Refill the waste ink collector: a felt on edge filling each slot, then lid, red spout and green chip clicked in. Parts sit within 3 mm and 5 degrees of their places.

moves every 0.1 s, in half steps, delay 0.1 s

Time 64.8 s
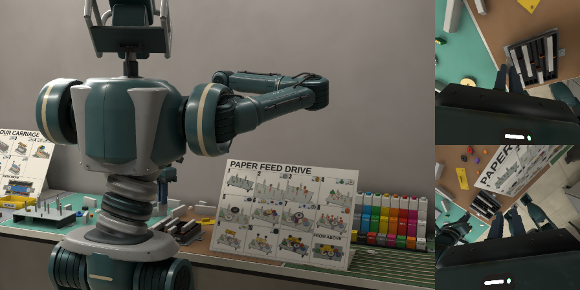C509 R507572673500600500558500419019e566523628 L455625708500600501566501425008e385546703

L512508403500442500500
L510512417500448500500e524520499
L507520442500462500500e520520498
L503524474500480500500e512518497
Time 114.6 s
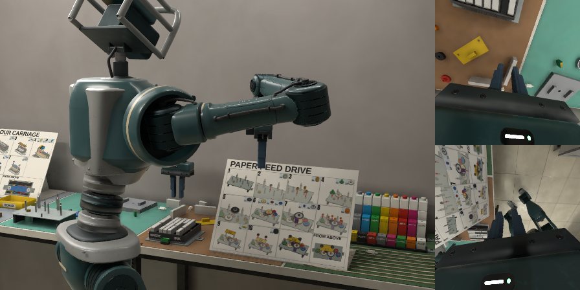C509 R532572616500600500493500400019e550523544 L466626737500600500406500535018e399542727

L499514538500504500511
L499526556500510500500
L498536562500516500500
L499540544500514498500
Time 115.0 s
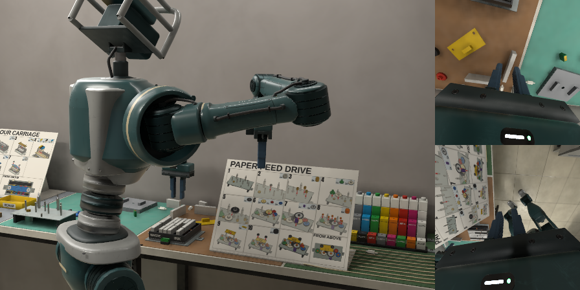C509 R532572616500600500493500400019e550523544 L466629744500600500408500538028e401543728

L500536520500508498500
L500520504
L500506500
hold
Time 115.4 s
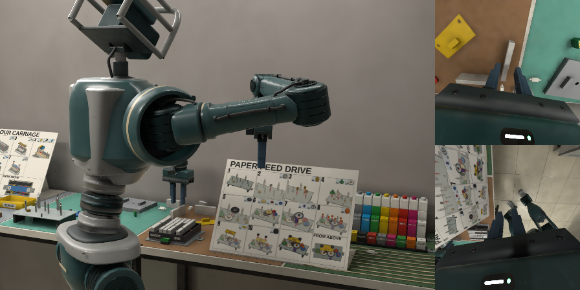C509 R532572616500600500493500400019e550523544 L466636750500600500411500545029e404546728

L500500500
L500502500500500500490
L502510498
L502518496
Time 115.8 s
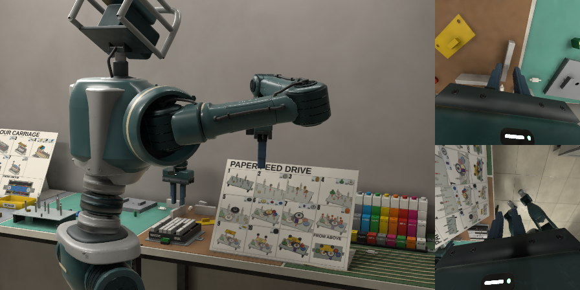C509 R532572616500600500493500400019e550523544 L466636750500600500411500545021e404546728

L500522496
L500520498
L500514500
L500508502
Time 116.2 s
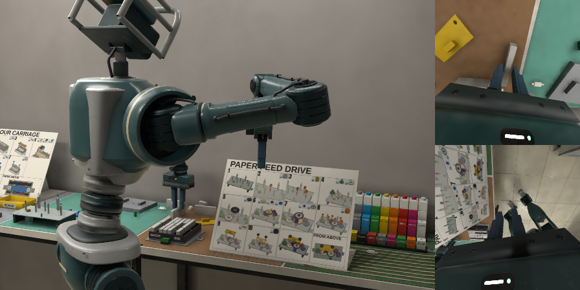C509 R532572616500600500493500400019e550523544 L466641750500600500411500545019e406547728

hold
hold
L500500498500500500480
hold
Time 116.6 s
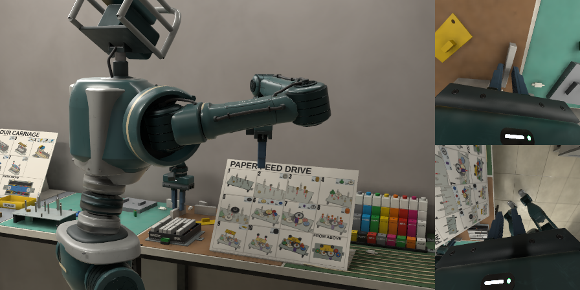C509 R532572616500600500493500400019e550523544 L466641750500600500411500545019e406548728

L500500500
hold
hold
hold
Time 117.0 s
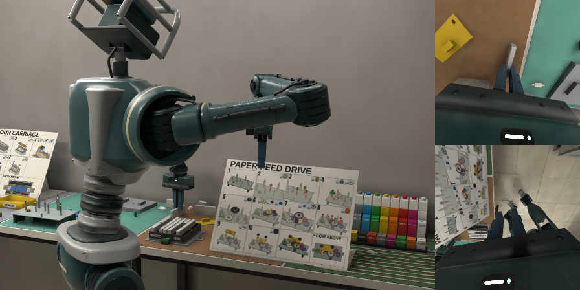C509 R532572616500600500493500400019e550523544 L466641750500600500411500545008e406548728

hold
hold
hold
L502500500
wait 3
L500482500
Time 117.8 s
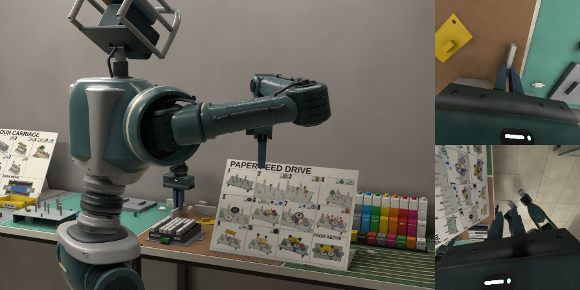C509 R532572616500600500493500400019e550523544 L467641750500600500411500545008e406548728

L500462498
L498438486500498500500
L494428467500496502500
L491440439500494500500
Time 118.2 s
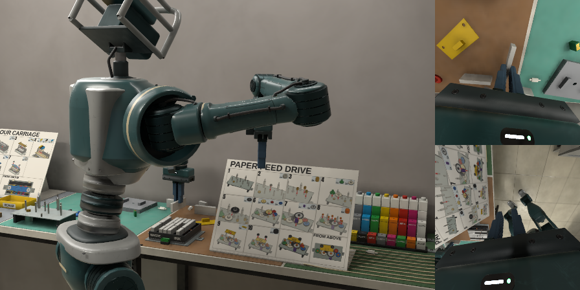C509 R532572617500600500493500400019e550523544 L466632748500600500410500544008e403545728

L488462414500494500500
L484482399500494500500
L483494395498494500500
L483502391498494500500e486492498
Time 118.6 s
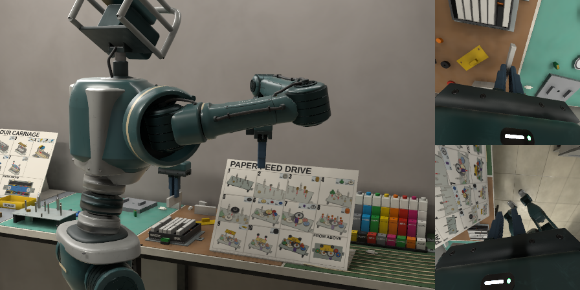C509 R532572616500600500493500400019e550523544 L464625729501600501408500540008e395542726

L485502393498494500500e496494500
L485500393498494500500e502502500
L483502393
L486506402500496500500
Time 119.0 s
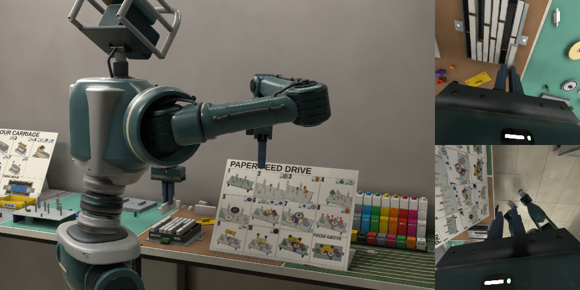C509 R532572616500600500493500400019e550523544 L460625707501600500407501536008e393542726

L488514414500494500500
L491522442
L495524473498498500500
L499518492
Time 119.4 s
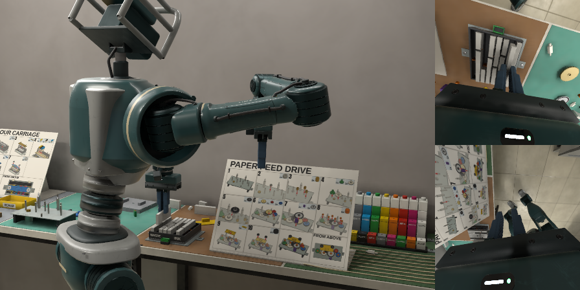C509 R532572616500600500493500400019e550523544 L458628692501600500406500534007e398545727

hold
hold
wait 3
L500498502
hold
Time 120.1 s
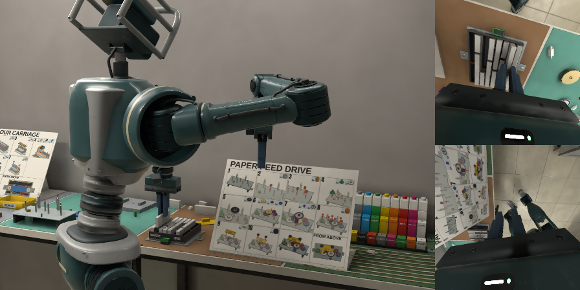C509 R532572616500600500493500400019e550523544 L458630691501600500406501533007e399546727

hold
hold
L500508502
L498516504500500502500
L498522504
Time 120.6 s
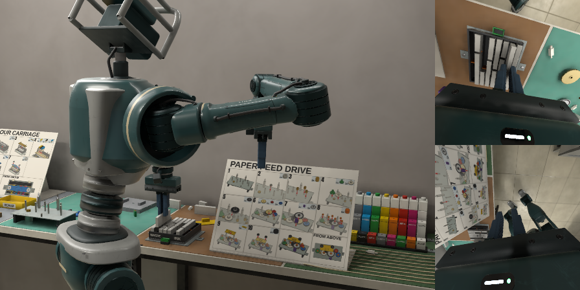C509 R532572616500600500493500400019e550523544 L458630692501600500406501533007e399546727

L500524502
L500522500
L500520498
L500516500
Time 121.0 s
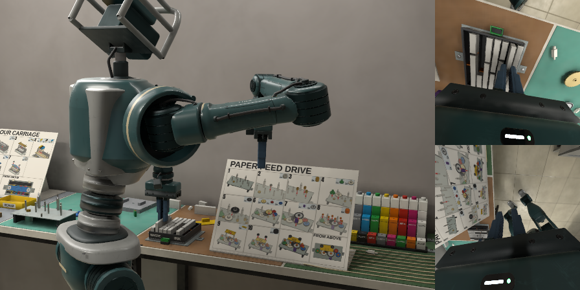C509 R532572616500600500493500400019e550523544 L458635692500600500406500533007e401547727

L500514500500500500511
hold
L500502500
hold
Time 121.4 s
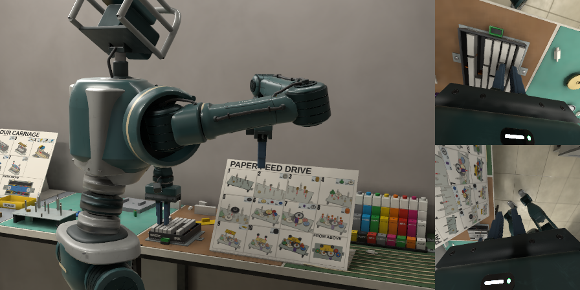C509 R532572616500600500493500400019e550523544 L458637692500600500406500533017e402548727

hold
hold
L502484504500498500500
L505468511500492500500
L520464537500474500500
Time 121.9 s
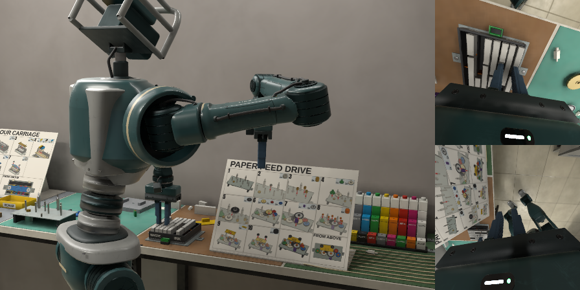C509 R532572616500600500493500400019e550523544 L458637692500600500406500533018e401548727

L533472562500454500511
L542484582500444500500
L546494588500440500500
L547498590500440500500e526494505
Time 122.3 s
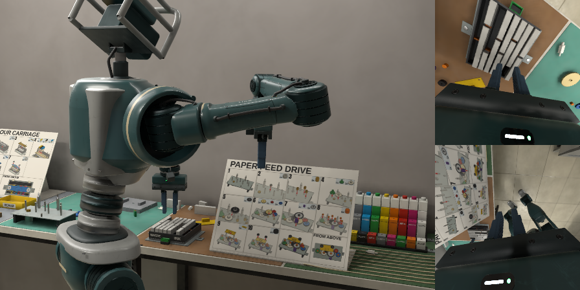C509 R532572616500600500493500400019e550523544 L464631704500600500400500505028e399545727

L548500588500440500500
L547502590502438500500
L547502590502438500500
L547500590502440500500
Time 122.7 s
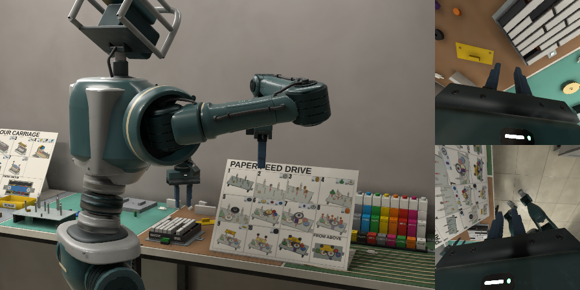C509 R532572616500600500493500400019e550523544 L474630723500600499408500461029e406545728

L549500591502440500500
L547502590502440500500
L546504588502440500500e559506497
L542510584502442500500e567510496
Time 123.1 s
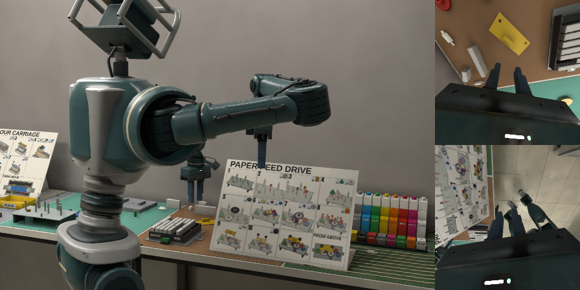C509 R532572616500600500493500400019e550523544 L484630742500600500434500425029e416547729

L538518571502450500500
L525526545502466500500
L509526521500484498500
L501520506500494498500
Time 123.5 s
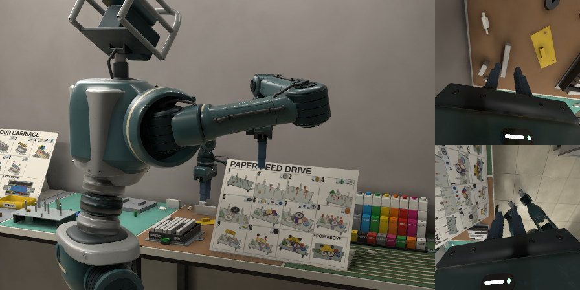C509 R532572616500600500493500400019e550523544 L492634756500600500464500407029e429551727

hold
L500500500502500500500
hold
hold
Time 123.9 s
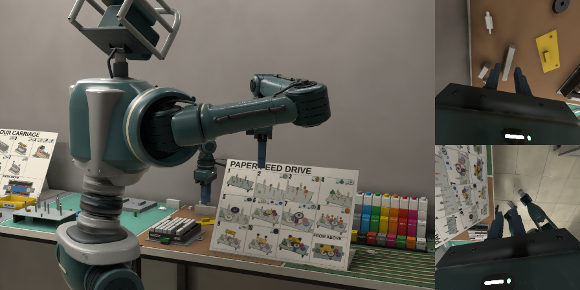C509 R532572616500600500493500400019e550523544 L492636757500600500467500406029e430552727

L500510502500500500490
L502518502
L502522500
L502520498
